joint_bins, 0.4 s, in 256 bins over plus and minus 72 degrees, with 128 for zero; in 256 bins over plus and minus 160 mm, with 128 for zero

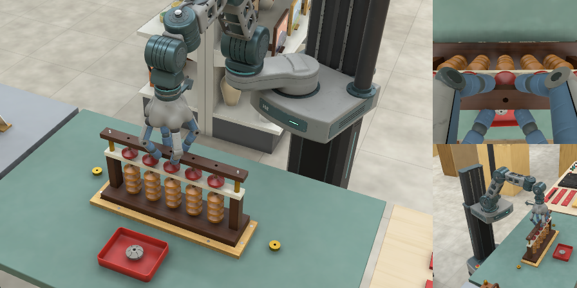R joints 32 -50 24 83 -1 72 -46, 606 44 212, 1 1 -100, 44 90 1, 42, tips 0 -30 157, 31 0 157, 0 31 157, -32 0 157. Torso joints 590. Base. Camera 1262 828 1044, -56 -54 -62, -70 71 1

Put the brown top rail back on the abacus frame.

128 128 128 129 128 127 128 44 128 127 129 130 128 128 128 130 128 127 128 128 128 128 128 128
